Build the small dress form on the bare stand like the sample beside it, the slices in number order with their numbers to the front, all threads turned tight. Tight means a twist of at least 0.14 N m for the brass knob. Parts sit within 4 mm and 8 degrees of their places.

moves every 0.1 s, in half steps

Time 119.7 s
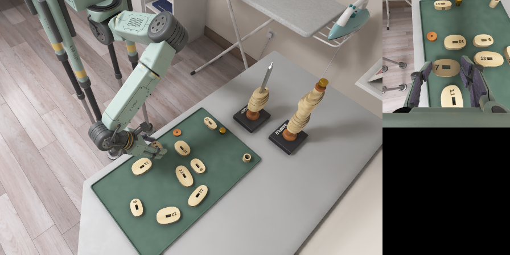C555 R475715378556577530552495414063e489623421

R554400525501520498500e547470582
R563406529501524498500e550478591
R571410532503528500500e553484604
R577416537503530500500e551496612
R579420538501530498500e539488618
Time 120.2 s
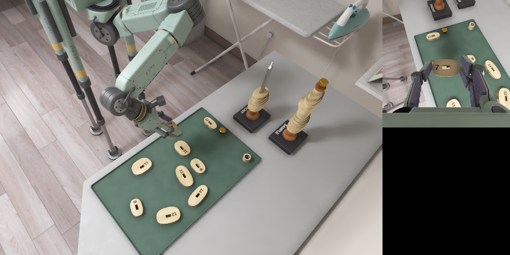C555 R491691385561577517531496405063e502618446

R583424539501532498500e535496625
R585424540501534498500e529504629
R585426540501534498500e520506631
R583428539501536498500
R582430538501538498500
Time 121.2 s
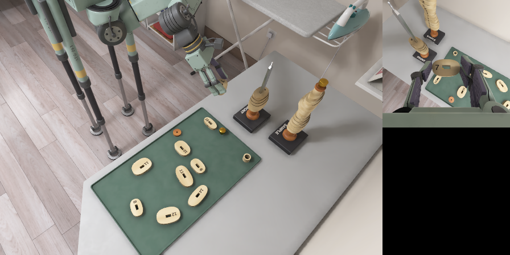C555 R531656404559577476467496406063e508629506

R565458530498540499500
R563462529500540500500e484530555
R572464533500540500500e486528547
R582466541501540498500
R593474546498534499500
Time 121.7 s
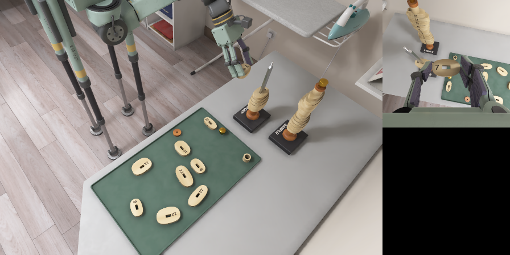C555 R549646413547577457436495423063e505637519

R599484548498528499500
R592492543501518498500
R583500539501512498500
R562504531
R543504522
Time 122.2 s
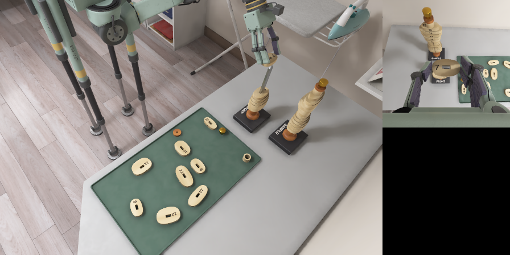C555 R572644423539577449425495435063e506643520

R523502512
R511502506
hold
R502500501
hold
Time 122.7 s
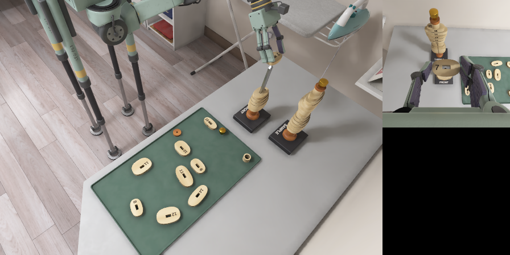C555 R575644425540577450425495434063e506644520

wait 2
R500504500
R501510498
R501518498
R500524500
R499532502
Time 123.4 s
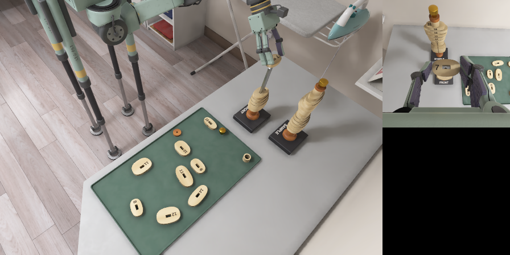C555 R575647425540577450425496434063e506646520

R500536500
R500538500
R500540500
R500552500
R500566500
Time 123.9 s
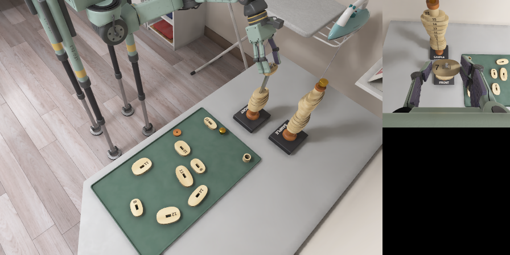C555 R575658425540577450425496434063e505652523

R500584500
R500594500
R500594500
R500580500
R500558500
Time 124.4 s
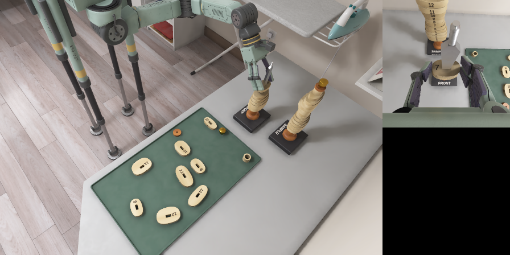C555 R575680425540577450425496434063e503665526

R500534500
R500518500
R500508500500500500513
R500504500
hold
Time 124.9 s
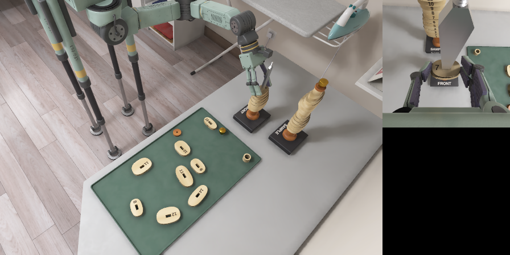C555 R575685425540577449425496434067e502668527

R500500500
hold
hold
hold
hold
R485494514
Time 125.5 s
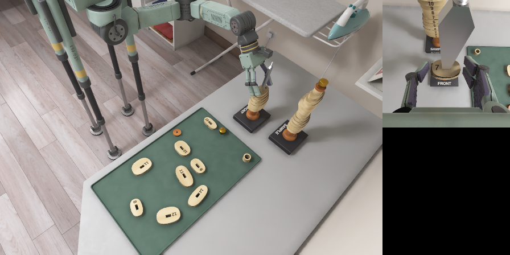C555 R575685425540577449425496434076e502668527

R464490525500498500500e480508527
R438486527500494500500
R419488512500488500500
R408494480500482500500
R408502447500478500500
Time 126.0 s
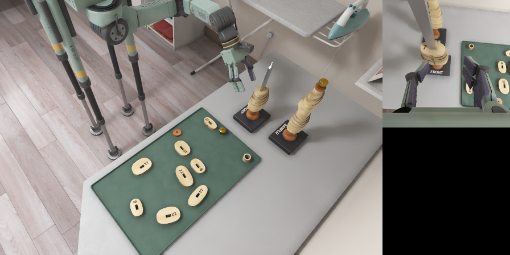C555 R557683427545576453432496427076e497668534

R417512421502476501500
R425516410502474501500
R436516405499474502500
R442516403499476502500
R442520400500476500500
